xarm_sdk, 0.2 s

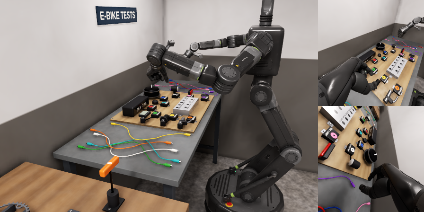R 583 -329 989, 39 -16 -91, 37 93 0, 11, tips 36 28 124, 21 65 125, 6 44 73, -10 40 65, -21 39 59. L 439 399 1112, -29 -49 -82, -87 50 1, 10, tips 15 -29 125, 15 -64 126, 6 -44 74, -10 -40 66, -21 -39 60. Base. Camera 21 1519 1421, 35 -87 -35, -93 -36 -2
right.set_servo_cartesian([583.4, -329.1, 988.5, -179.9, 24.9, 158.1])
right.set_gripper_position(102)
right.move_thumb(35.8, 27.9, 123.9)
right.move_index(20.8, 65.0, 125.2)
right.move_middle(5.9, 43.7, 72.7)
right.move_ring(-10.0, 40.0, 65.0)
right.move_little(-21.1, 39.1, 59.0)
left.set_servo_cartesian([439.0, 399.4, 1112.1, 179.6, -34.7, -119.7])
left.set_gripper_position(90)
left.move_thumb(14.9, -28.9, 124.6)
left.move_index(15.5, -64.3, 125.7)
left.move_middle(6.1, -43.8, 74.4)
left.move_ring(-10.0, -40.1, 66.3)
left.move_little(-21.3, -39.2, 59.7)
base.move(0.0, 0.0, 0.0)

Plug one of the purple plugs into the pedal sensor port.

right.set_servo_cartesian([591.4, -328.4, 972.8, -180.1, 27.3, 159.6])
right.set_gripper_position(87)
right.move_thumb(15.3, 30.9, 123.4)
right.move_index(15.3, 65.0, 124.7)
right.move_middle(5.9, 43.7, 73.7)
right.move_ring(-10.0, 40.0, 65.4)
right.move_little(-21.5, 39.2, 59.4)
left.set_servo_cartesian([439.0, 399.3, 1112.0, 179.6, -34.7, -119.7])
left.set_gripper_position(91)
left.move_index(14.9, -64.5, 125.8)
left.move_middle(6.1, -43.7, 74.4)
left.move_little(-20.6, -39.3, 59.2)
base.move(0.1, 0.2, 0.0)
